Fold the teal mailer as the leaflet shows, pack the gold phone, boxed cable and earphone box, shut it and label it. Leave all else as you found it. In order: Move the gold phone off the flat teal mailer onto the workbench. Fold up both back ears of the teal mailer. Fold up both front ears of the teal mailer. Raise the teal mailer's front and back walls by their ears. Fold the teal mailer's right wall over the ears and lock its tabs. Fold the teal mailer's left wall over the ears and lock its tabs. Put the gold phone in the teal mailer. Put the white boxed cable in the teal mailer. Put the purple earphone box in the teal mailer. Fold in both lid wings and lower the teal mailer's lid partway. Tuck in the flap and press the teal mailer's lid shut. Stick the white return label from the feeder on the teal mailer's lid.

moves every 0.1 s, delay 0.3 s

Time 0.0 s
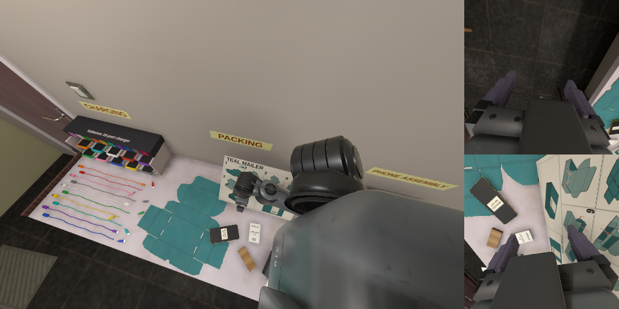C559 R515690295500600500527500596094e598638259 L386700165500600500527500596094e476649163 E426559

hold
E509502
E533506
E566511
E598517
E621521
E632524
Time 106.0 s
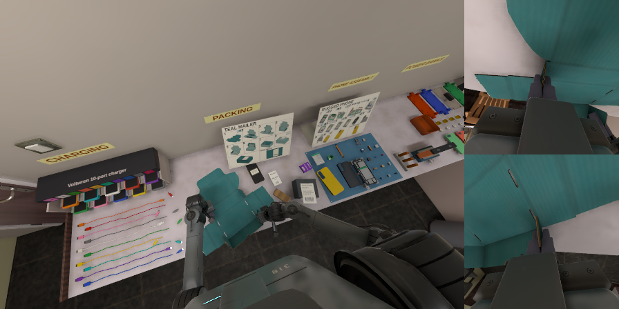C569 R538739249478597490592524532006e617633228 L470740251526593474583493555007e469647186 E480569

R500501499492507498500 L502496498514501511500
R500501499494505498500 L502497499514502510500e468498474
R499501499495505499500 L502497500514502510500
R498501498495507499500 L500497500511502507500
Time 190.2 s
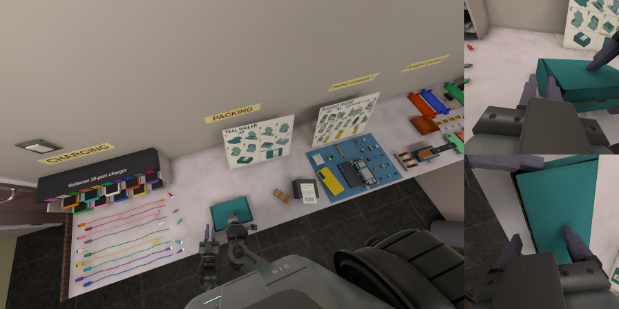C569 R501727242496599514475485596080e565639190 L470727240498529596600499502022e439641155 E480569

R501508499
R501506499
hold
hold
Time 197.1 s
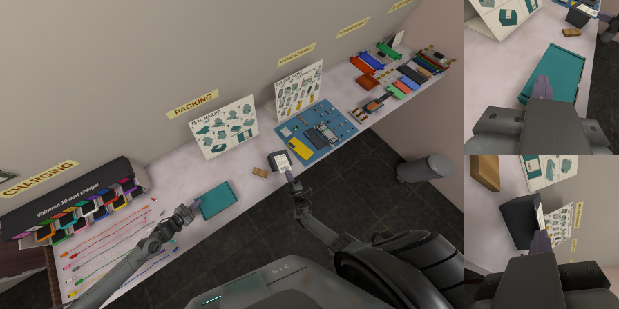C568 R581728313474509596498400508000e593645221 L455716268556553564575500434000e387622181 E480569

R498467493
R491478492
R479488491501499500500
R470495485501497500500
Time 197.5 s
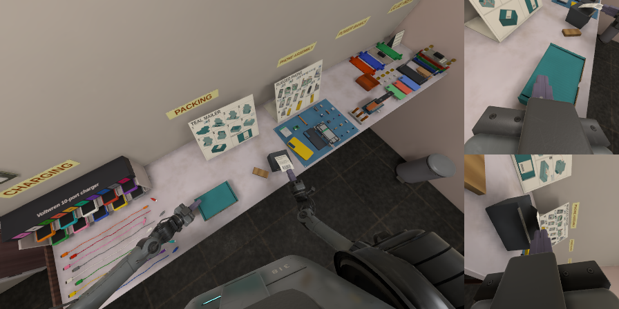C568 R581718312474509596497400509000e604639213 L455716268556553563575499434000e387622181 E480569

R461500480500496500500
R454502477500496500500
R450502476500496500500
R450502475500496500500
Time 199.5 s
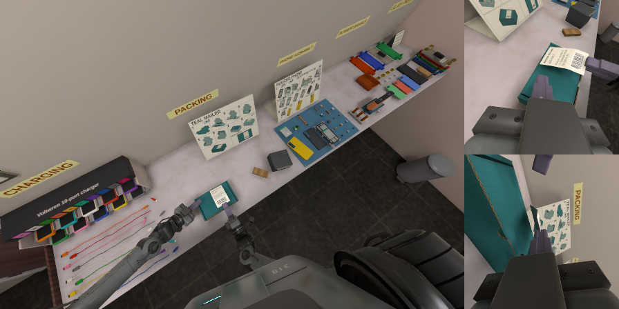C568 R484718264450509586496400508000e562644200 L454716268556553564575500434000e387622181 E480569

R500501499 L503500502499500501500
R503507499 L519503512495500504500
R504513500500499500500 L536505524492500508500
R504514501497499498500 L542506529490500509500
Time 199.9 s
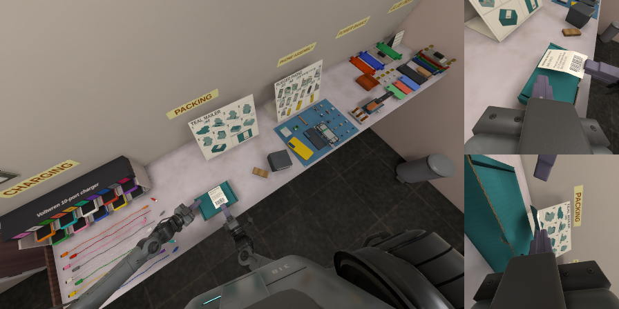C568 R484718264449509586496400508000e562644200 L455716269556554563575500434000e387623181 E480569

R502513500492500495500 L539508526490500509500
R501512497488500492500 L528514517494500506500
R502510498486500491500 L516519509497500503500
R501506498490500495500 L506518503
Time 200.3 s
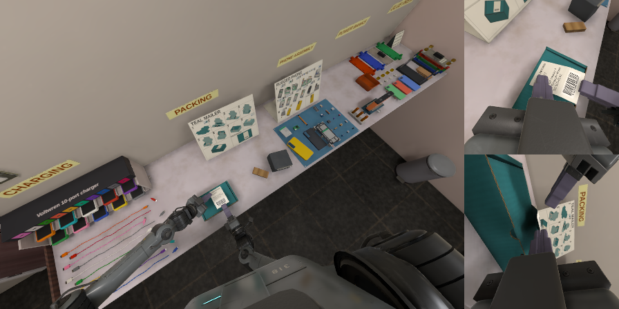C568 R485724264449516585492401513000e561645201 L472719280548568555575500434000e396631193 E480569

R499502499497500499514 L501515501
R499500499 L498514499
R499499500500500500500 L499513499
L500508500
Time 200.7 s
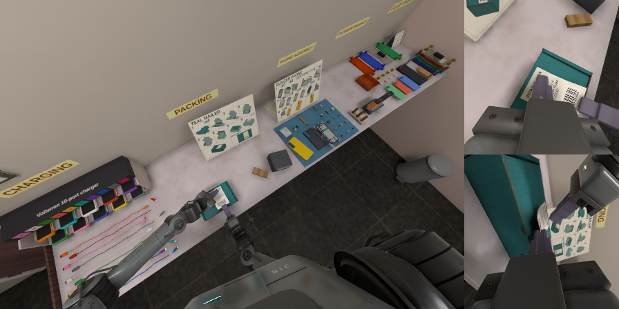C568 R486726263451531582484405527000e567644200 L476726282547571553575500434000e402635197 E480569

L500508499
hold
R501500500
hold
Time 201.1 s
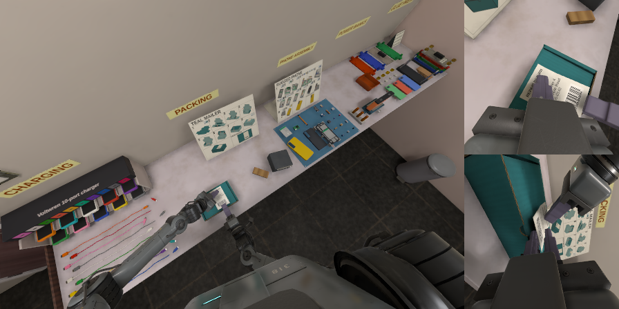C568 R486726263451531582484405527014e567644200 L476728282547570554575500434000e403636197 E480569

hold
hold
hold
R502499500
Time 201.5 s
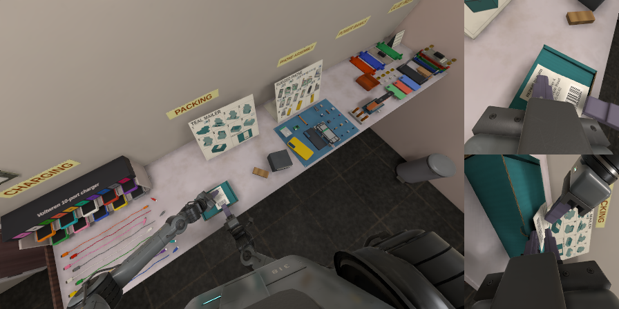C568 R486726263451531582484405527014e567644200 L476728282547570554575500434000e403636197 E480569

hold
hold
hold
R504500495
R507500489
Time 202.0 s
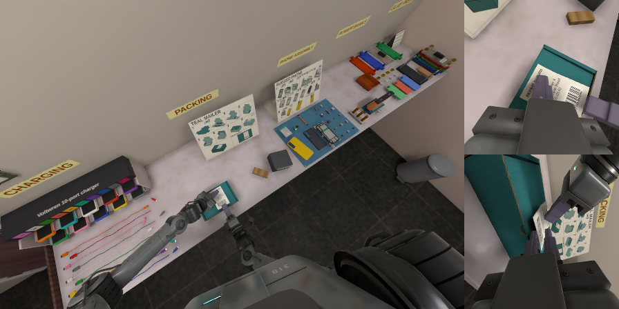C568 R486726263451531582484405527014e568644199 L476728282547570554575500434000e403636197 E480569

R509500486
R511498489500500500540 L500506499
R519492499499500499540 L501500499e497498504
R528485510498500498540 L501494499e494496503
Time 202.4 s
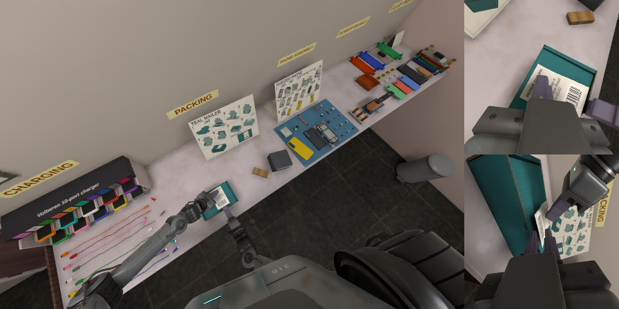C568 R488726260451531582484405527014e569644197 L476728282547570554575500434000e403636197 E480569

R527483513498500499540 L503491498e495496499
R522485511498500499540 L504493495e498498496
R520487510498500499537 L508498485
R521488510 L512501478
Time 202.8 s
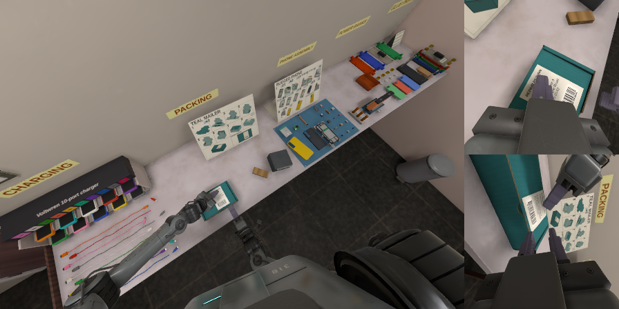C568 R498721262452534581483406529042e583641196 L477726282547571553575500434000e401634198 E480569

R521487510499501499500 L510504483
R519488509 L504506492
R512493507499500500500 L501509498
L500511498
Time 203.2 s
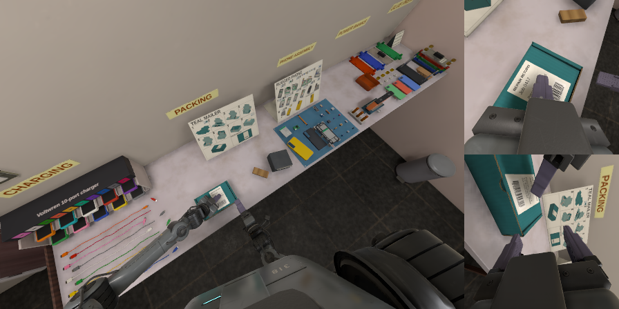C568 R507715266453537580481407532079e594638197 L480726274547571553575500434000e402635193 E480569

L500501499
L500493499
L502490498
L503493495
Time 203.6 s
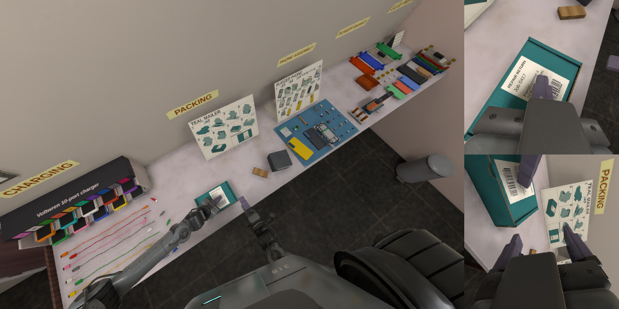C568 R510713268453538580481407533079e598637198 L481728274547571553575500434000e403636193 E480569

L509498485
L513501478
L510504483
L504506493
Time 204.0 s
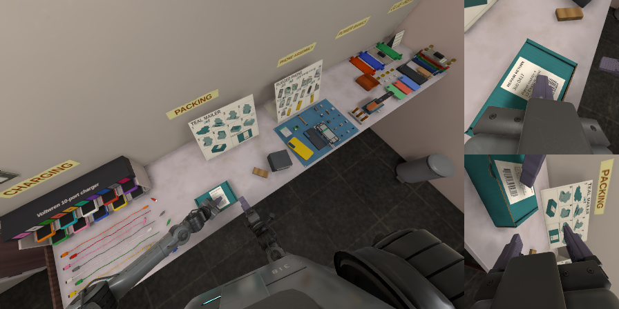C568 R510713268453537580481407532079e598637198 L483725271546571553575500434000e402635191 E480569

L501510499
L500513499
L500509499
hold
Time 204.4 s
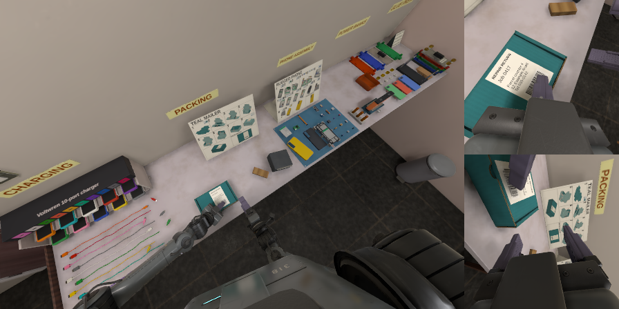C568 R510713268453537580481407532079e598637198 L485728266546571553575500434000e404637188 E480569

hold
L499499499
L499492499499500501540
L497489501500500500540
L493490502501500499540
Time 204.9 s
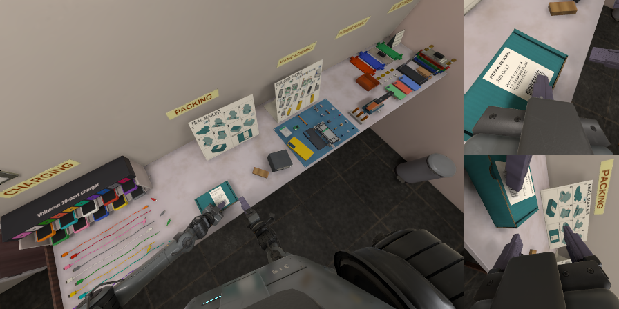C568 R510713268453537580481407532079e598637198 L486729266547570554575500434000e404637188 E480569

L481490502503500497540e484488497
L467489501505501495540
L457486502507501494540
L455485503507500494531
